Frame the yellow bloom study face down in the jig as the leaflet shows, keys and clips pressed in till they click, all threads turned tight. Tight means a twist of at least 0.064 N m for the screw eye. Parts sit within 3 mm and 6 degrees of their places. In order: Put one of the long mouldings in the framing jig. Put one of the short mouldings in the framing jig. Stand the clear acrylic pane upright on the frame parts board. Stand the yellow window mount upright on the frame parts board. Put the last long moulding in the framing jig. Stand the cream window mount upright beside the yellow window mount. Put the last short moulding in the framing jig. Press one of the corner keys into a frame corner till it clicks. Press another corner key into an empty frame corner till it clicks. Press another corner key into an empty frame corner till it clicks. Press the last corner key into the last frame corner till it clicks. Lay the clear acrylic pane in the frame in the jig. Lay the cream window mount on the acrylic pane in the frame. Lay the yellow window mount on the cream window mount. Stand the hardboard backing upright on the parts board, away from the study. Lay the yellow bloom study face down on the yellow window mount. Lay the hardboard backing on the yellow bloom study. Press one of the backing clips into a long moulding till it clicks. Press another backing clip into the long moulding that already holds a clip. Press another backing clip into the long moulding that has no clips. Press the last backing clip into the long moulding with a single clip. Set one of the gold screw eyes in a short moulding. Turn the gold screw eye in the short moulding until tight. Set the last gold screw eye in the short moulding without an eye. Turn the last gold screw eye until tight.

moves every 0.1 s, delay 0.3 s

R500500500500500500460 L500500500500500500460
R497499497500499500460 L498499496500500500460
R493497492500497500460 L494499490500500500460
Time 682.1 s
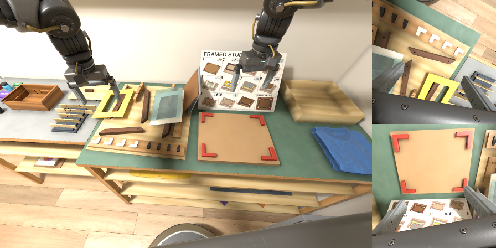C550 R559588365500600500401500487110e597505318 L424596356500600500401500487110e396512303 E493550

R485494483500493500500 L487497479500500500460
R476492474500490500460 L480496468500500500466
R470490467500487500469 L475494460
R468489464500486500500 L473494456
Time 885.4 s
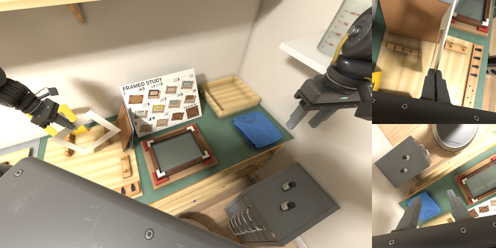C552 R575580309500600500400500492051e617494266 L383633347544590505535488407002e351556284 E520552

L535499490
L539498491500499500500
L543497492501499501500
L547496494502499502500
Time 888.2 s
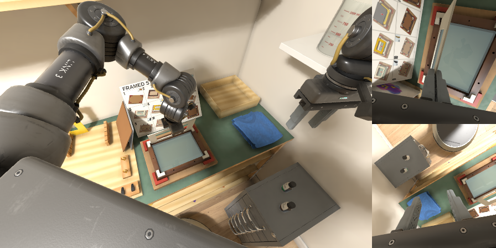C552 R575580309500600500400500492051e617494266 L485643354489594533538534414002e449541351 E520552

L500500499
hold
hold
hold
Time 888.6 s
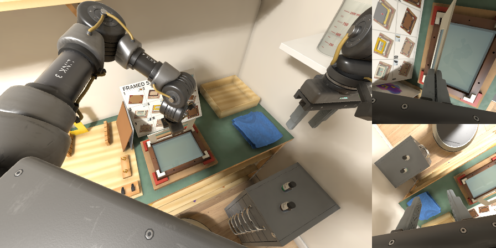C552 R575580309500600500400500492051e617494266 L485643354489594533538534414002e449541351 E520552

L500501500
L500503501
L500505502
L499505502500499501500
L499505501
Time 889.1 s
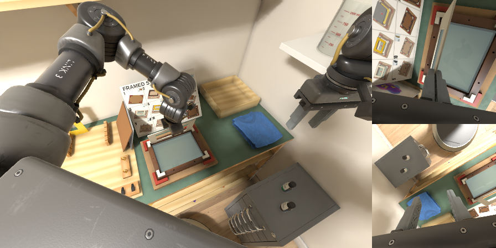C552 R575580309500600500400500492051e617494266 L485643354489594533538534414002e449541351 E520552

L500506500
L500505500
L498503499
L497501499
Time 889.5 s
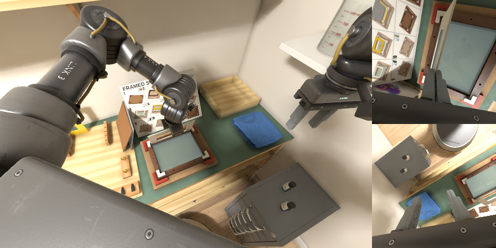C552 R575580309500600500400500492051e617494266 L485645355488594533538535414002e450543351 E520552

L499502500499500501500
L501503502499499503500
L501504502499499503500
L500505502
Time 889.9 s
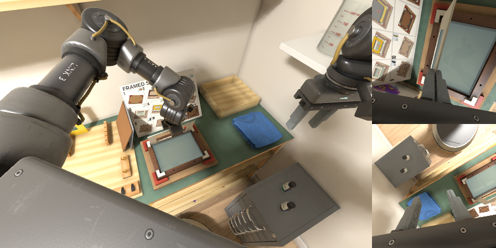C552 R575580309500600500400500492051e617494266 L485646355489594533538535414002e449544351 E520552

L500506502
L500505502
L499500500500500500500
hold
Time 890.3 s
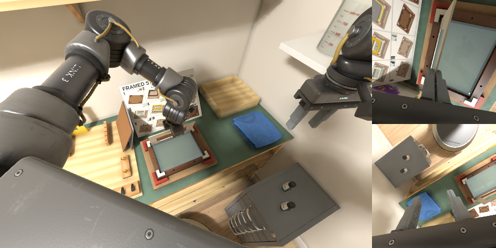C552 R575580309500600500400500492051e617494266 L485648355486594532538534414002e451545351 E520552

L499500501
hold
hold
hold
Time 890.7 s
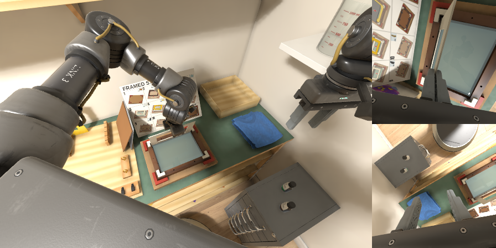C552 R575580310500600500400500492051e617494266 L485648355487594531538534414002e450546351 E520552

L499500500501500501540
L499500501500499501540
L499500501500499501540
L500500500500500500538
hold
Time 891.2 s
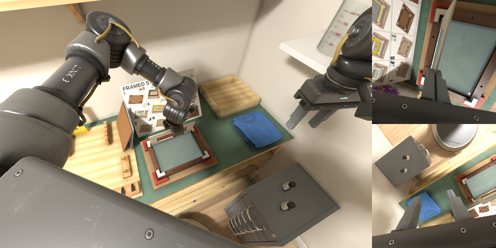C552 R575580309500600500400500492051e617494266 L485648356486594531538534414002e451546351 E520552

hold
hold
L501502497
L503505493
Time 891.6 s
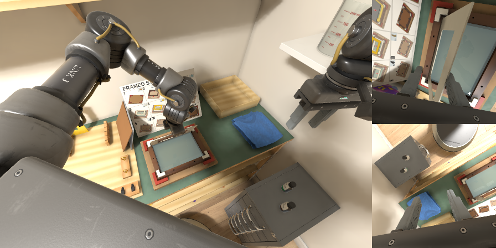C552 R575580309500600500400500492051e617494266 L485648356486594531538534414045e451546351 E520552

L506511487
L509517480
L511523475
L511527474
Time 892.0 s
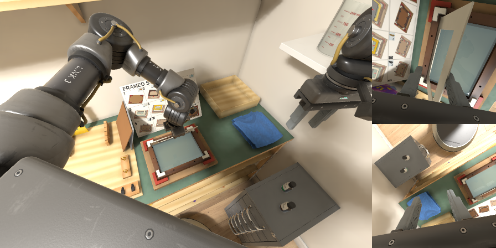C552 R575580309500600500400500492051e617494266 L486650354486594531538534414045e452547351 E520552

L511530476
L509532479
L507533482
L505532486
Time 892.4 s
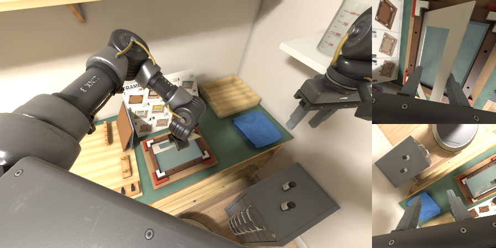C552 R575580310500600500400500492051e617494266 L490660344486594531538534414045e460555350 E520552

L505528489
L504521492
L503514493
L502507493
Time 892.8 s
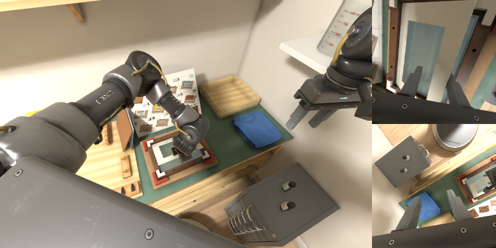C552 R575580309500600500400500492051e617494266 L493673338486594531538534414045e467567347 E520552

L503502492
L504500492
L503500494
hold
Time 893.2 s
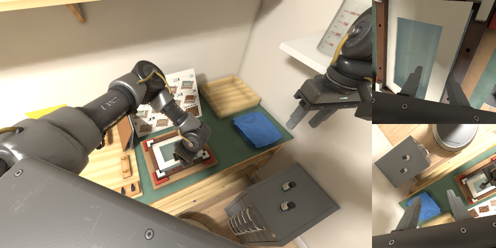C552 R575580309500600500400500492051e617494266 L494678335486594531538534414045e470573344 E520552

hold
L500499500
L498496500500499500500e502494501
L495491501500497500500
L483485503499491499500
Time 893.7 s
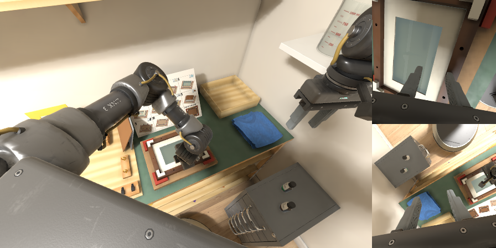C552 R575580309500600500400500492051e617494266 L495678333486594531538534414045e472574344 E520552

L470480506498485497500
L455479510496478495500
L445479512495473494475
L441479513495470494500
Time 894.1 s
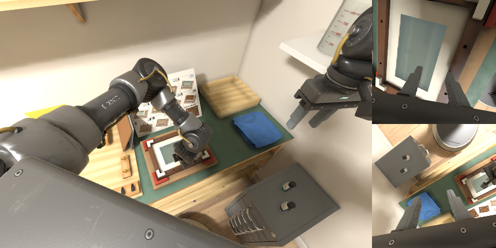C552 R575580310500600500400500492051e617494266 L492674333485594530543534416045e470571345 E520552

L442479513496470494500
L442479513496469494500e418475495
L443479512495470494500
L443478513495470494500
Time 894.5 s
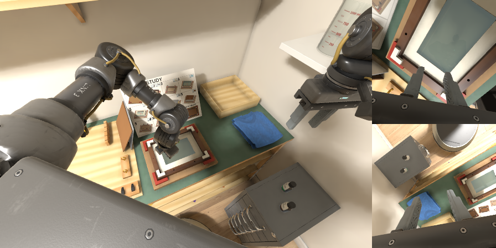C552 R575580309500600500400500492051e617494266 L473666337484597519572525435031e444562351 E520552

L442479514496470494500
L442479515497469493500
L443479515497469493500
L444479517498469494500e442490458
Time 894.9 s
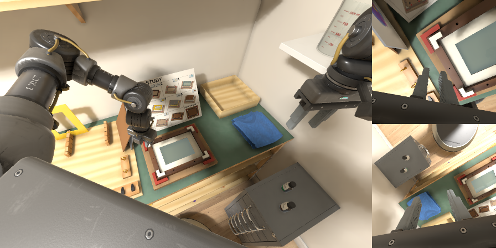C552 R575580309500600500400500492051e617494266 L449657343487599506594514470020e409553346 E520552

L443480518499468495500e452491459
L444481520500467496500
L444481521501465496500
L443482522501464497500
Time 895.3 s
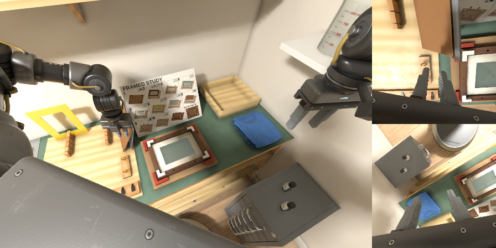C552 R575580309500600500400500492051e617494266 L426649349496600499599504512020e381548330 E520552

L442482522501464498500
L443482522500464498500
L444482523500463499500
L443483523499463500500
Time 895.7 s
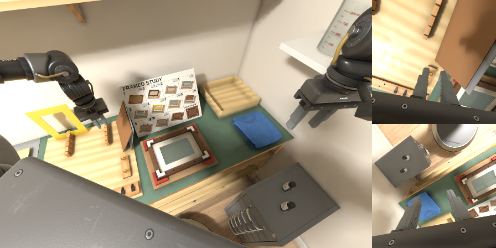C552 R575580309500600500400500492051e617494266 L403641357503600499582498557020e366548315 E520552

L443483523499463500500
L443484523498463501500e509492513
L443485522498464502500e518490523
L445488520498466504500
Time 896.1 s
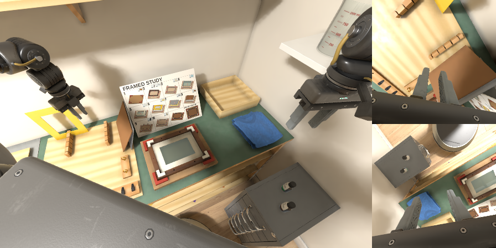C552 R575580310500600500400500492051e617494266 L380634366506600501543497590020e363548310 E520552

L448493517497467505500
L458501512498472505500e536507537
L469506509499480505500e534516533
L483506505499490504500e522513520
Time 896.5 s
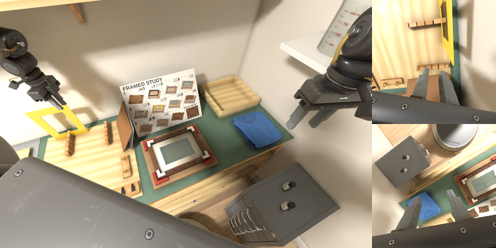C552 R575580309500600500400500492051e617494266 L357628375505600501493500600020e369545317 E520552

L493503503e511508511
Le503500502
hold
L500500500500500500500
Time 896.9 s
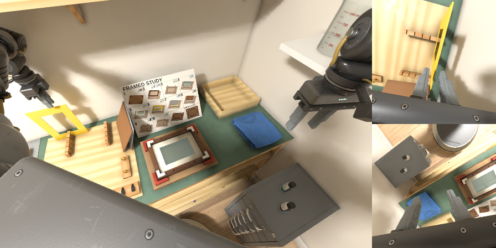C552 R575580309500600500400500492051e617494265 L343629378500600499464501593020e381550330 E520552

hold
hold
hold
hold
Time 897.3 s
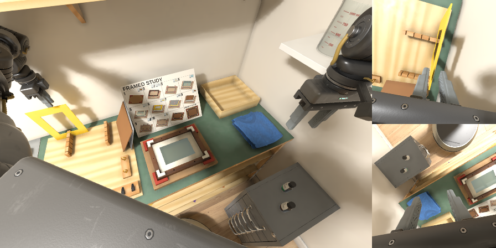C552 R575580310500600500400500492051e617494266 L343629378500600499464501593020e382550331 E520552

hold
hold
hold
L501505499501500500500
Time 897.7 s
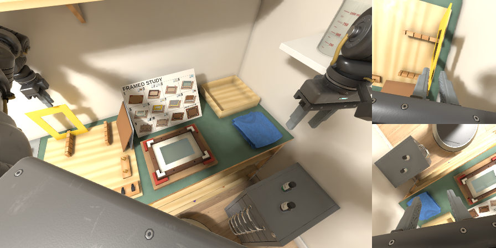C552 R575580309500600500400500492051e617494266 L343629378500600499464501593020e382551331 E520552

L502510499
L501513499501500500500
L500513500
L500513500
L501512501
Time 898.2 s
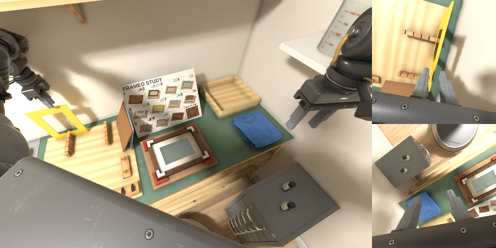C552 R575580309500600500400500492051e617494266 L343631378500600500464500593020e380551329 E520552

L500508500
hold
hold
L500499499500500500480
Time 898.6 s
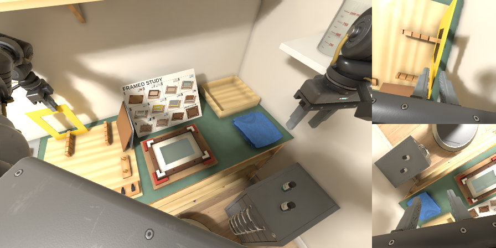C552 R575580309500600500400500492051e617494266 L343637378500600500464500593020e380554329 E520552

hold
L501500500
hold
hold
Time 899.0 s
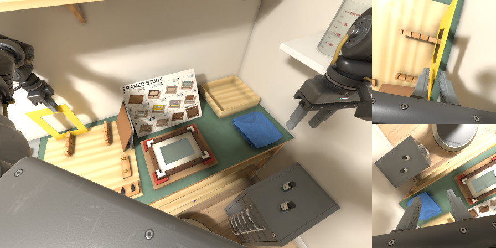C552 R575580310500600500400500492051e617494266 L343637378500600500464500593019e380554329 E520552

hold
L500496500
L500490500
L500481500
L500475500
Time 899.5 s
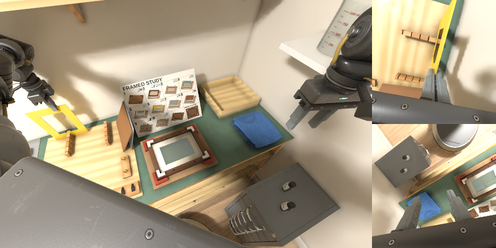C552 R575580310500600500400500492051e617494266 L343637378499600500464500593002e380554329 E520552

L500474499499500500500
L501478499
L508485499498501499500
L516491497498503498500
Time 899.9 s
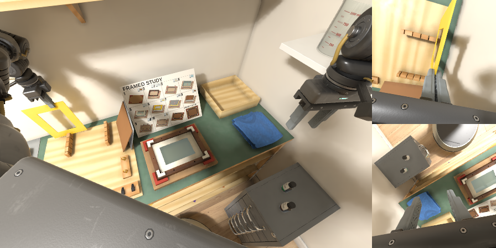C552 R575580309500600500400500492051e617494266 L343631378500600500464500593002e380551329 E520552

L530493493498506495500
L541492487498509493500
L548491482499512492500
L551493477500513492500
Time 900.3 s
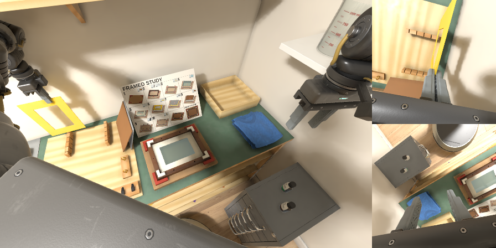C552 R575580309500600500400500492051e617494266 L346624378501600498465502594002e381547329 E520552

L554494474501514491500
L556495472501515491500
L557496470501515491500
L558496469501516491500
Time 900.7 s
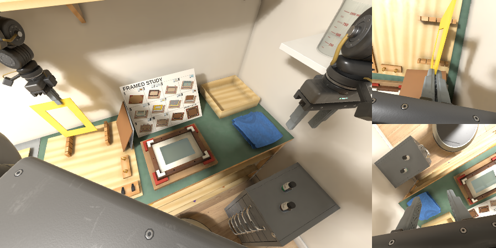C552 R575580310500600500400500492051e617494266 L364622372510599496480506598002e368542317 E520552

L559496470501516491500
L560496470501517492500
L559496470501517493500e499500496
L559496471502517494500e500496500
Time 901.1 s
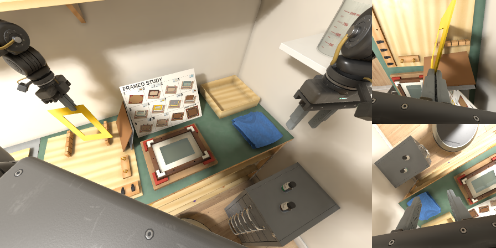C552 R575580309500600500400500492051e617494266 L386620360520598495502505600002e361544306 E520552

L558496472503516495500e502494504
L557496471503516496500e507491510
L556497473503515496500e510491515
L557497475504515497500e516489522
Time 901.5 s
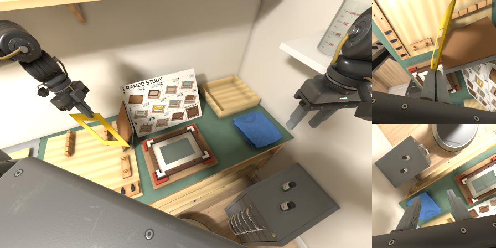C552 R575580309500600500400500492051e617494266 L410618349526596492525501597002e359544303 E520552

L558498479504515497500e523485529
L561498483505516497500e532478536
L561499489505516498500e541479542
L562500494505516498500e548480544
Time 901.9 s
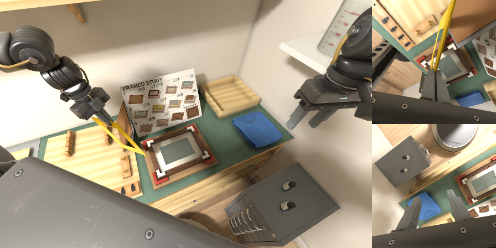C552 R575580310500600500400500492051e617494266 L432617339528596492545494589002e363541309 E520552

L563502500506516498500
L562504505508515498500
L561508511510515498500
L561511515512515498500e564497533
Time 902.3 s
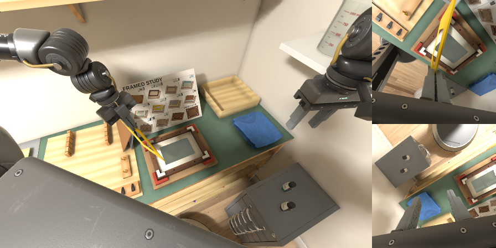C552 R575580310500600500400500492051e617494266 L456616334529596493563486576002e379532326 E520552

L560514518513515498500e564501528
L556516519513515499500
L545521517511512499500
L532523513508509499500
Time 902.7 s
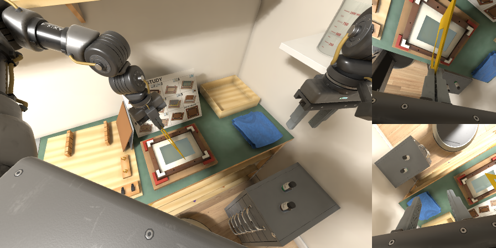C552 R575580309500600500400500492051e617494266 L480619338530595500577476558002e403529341 E520552

L517517507
L506508503502502499500
hold
hold
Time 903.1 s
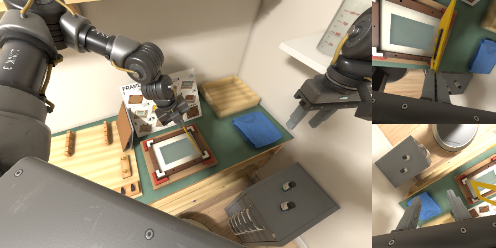C552 R575580309500600500400500492051e616494266 L498626345531595509586468540002e422533348 E520552

hold
hold
L500502500
L499504500499500499500
